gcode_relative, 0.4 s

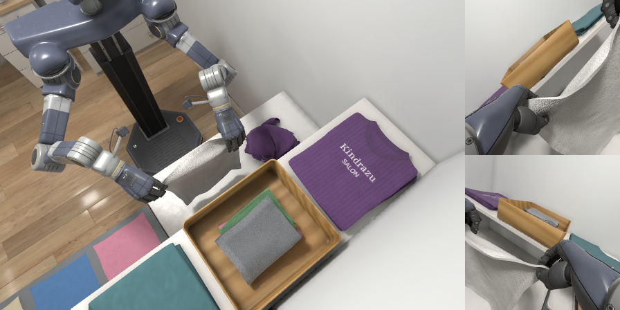R 634 -131 430, 20 36 -91, 94 21 28, 0, tips 16 43 123, 21 56 125, 4 55 124, -12 51 122, -28 53 109. L 633 130 387, 27 -6 -96, -94 20 -28, 0, tips 16 -42 123, 21 -58 126, 4 -55 125, -12 -50 122, -28 -52 109. Base. Camera 959 -88 1286, -30 21 -93, 58 81 0

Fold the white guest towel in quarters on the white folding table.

T1 G91 G1 X0.0 Y-0.7 Z-1.7 A-0.2 B0.2 C-0.4 S0.0
T2 G91 G1 X0.3 Y-0.3 Z-5.6 A0.0 B0.3 C0.4 S0.0
T2 M100 (index) 0.1 0.9 -0.8
T2 M100 (ring) 0.0 0.9 0.0
